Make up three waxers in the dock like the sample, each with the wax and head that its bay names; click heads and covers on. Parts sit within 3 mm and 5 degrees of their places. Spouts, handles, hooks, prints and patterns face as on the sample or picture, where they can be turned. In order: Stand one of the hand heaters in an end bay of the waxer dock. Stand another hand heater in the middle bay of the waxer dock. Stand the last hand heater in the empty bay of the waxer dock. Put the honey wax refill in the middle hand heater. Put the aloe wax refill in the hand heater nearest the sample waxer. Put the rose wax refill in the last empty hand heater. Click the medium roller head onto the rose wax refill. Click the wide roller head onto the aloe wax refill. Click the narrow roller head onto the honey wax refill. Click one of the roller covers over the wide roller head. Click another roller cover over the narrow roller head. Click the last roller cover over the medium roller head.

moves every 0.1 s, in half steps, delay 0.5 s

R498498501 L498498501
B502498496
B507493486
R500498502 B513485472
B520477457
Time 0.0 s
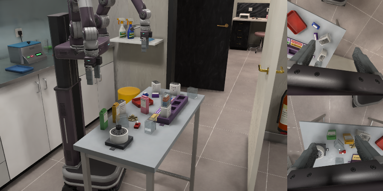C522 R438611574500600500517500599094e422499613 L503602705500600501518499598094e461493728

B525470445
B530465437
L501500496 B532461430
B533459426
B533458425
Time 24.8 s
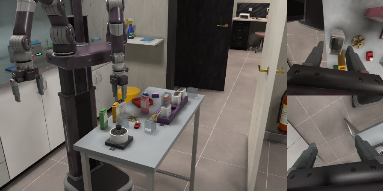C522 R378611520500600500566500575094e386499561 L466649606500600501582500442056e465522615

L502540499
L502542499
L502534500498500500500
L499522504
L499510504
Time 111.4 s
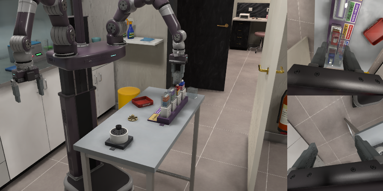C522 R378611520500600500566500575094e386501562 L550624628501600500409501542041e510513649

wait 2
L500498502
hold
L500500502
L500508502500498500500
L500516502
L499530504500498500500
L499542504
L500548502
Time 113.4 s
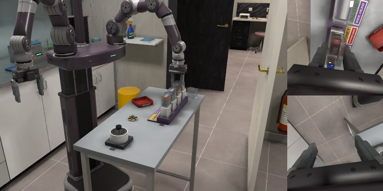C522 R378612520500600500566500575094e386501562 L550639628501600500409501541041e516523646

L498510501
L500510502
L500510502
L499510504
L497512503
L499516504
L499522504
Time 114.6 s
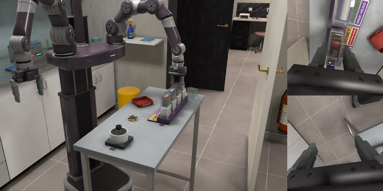C522 R378612520500600500566500575094e386501562 L550642628501600501409501541041e517526645

hold
hold
R500498502
hold
hold
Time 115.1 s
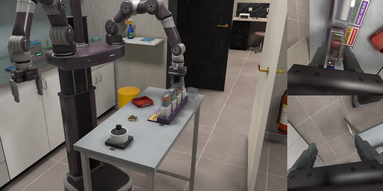C522 R377612520500600500566500575094e386501562 L550642628502600500409502541041e517526645

L504504501
L502500500500500500500
hold
hold
hold
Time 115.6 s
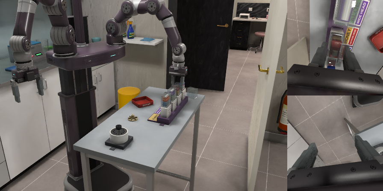C522 R378612520500600500566500575094e386501562 L550642627500600500409500541041e517526645

L500498502500500500500
hold
hold
hold
L500498502500500500518
hold
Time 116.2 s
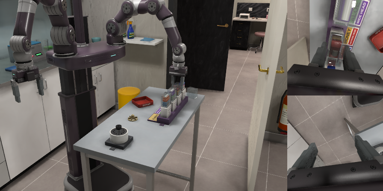C522 R378612520500600500566500575094e386501562 L550642627500600501409500541041e517526645

hold
hold
hold
L500484502499500498500
L501466502498498500500
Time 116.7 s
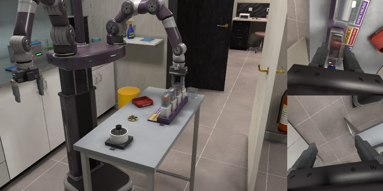C522 R378612520500600500566500575094e386501562 L551642627500600501409499541056e517526645

L504448507498488501500
L507438512500476502500
L516434527500468502500
L528438542500464502500
L539452557500462500500
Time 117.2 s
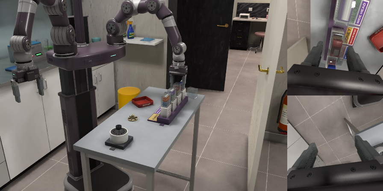C522 R378612520500600500566500575094e386501562 L551640627501600500409500541059e516525645

L545470565502462500500
L549486568502462500500
L550498571502460500500
L548510570500460500500
L547520568500462500500
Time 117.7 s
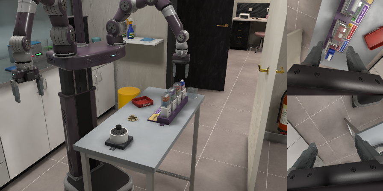C522 R378612520500600500566500575094e386501562 L555624634500600499401500517059e513515652

L545532565502462499500
L542544560502462499500
L538554555500462498500
L533562548500462498500
L526570537500462498500
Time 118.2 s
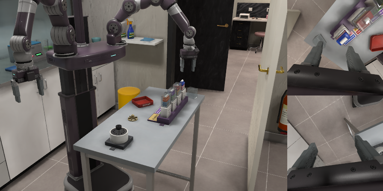C522 R378612520500600500566500575094e386501562 L568623652499600499402499481059e519516662

L519576530500462498500
L512572519500466498500
L507564512502470499500
L503548505502478499500
L500530502500486498500
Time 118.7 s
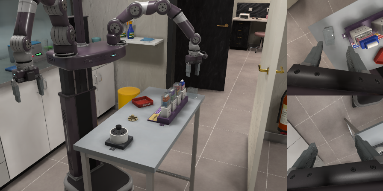C522 R378611520500600500566500575094e386501562 L578636666499600500415499448059e528529670

L498514500
hold
hold
hold
hold
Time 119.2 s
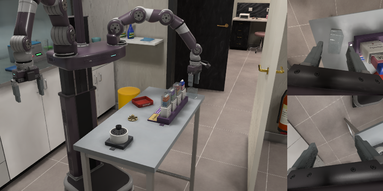C522 R379611520500600500566500575094e386501562 L581653670499600500432499427059e533544672

L497514503500500498500
L495530505
L495542505
L497544503
L500536502
L500522502
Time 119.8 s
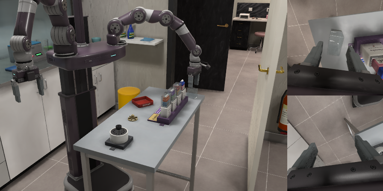C522 R378612520500600500566500575094e386501562 L581654670500600500433500426059e534546672

L498510501
hold
hold
hold
hold
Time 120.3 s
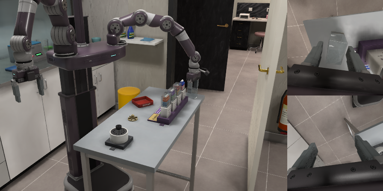C522 R379611520500600500566500575094e386501562 L581664671500600500433500426059e535554673

L500498500500500500468
hold
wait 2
L498496501
L498484501500504500500
L498468501500508500500
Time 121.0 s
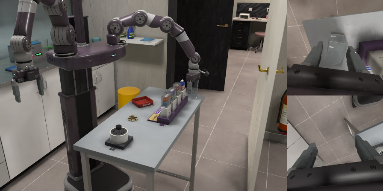C522 R379612520500600500566500575094e386501562 L581665670500600500433500426045e535555672

L498450500500518500500
L496440499500528500500
L494432499500534500500
L493428496500536502500
L491424494500538502500
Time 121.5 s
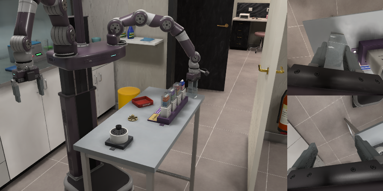C522 R379612520500600500566500575094e386501562 L581663670500600500432501427041e535554672

L490424491500538500500
L486424488500538500500
L485426486500538502500
L480430482500538502500
L476432480500538502500
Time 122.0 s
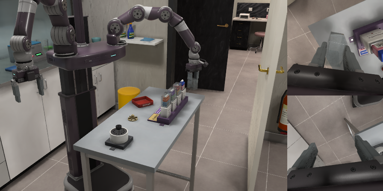C522 R378612520500600500566500575094e386501562 L579645669501600500412501452041e531537672

L472436474500538500500
L467440467500538500500
L459452459500538502500
L454466455500538502500
L452492453500538502500
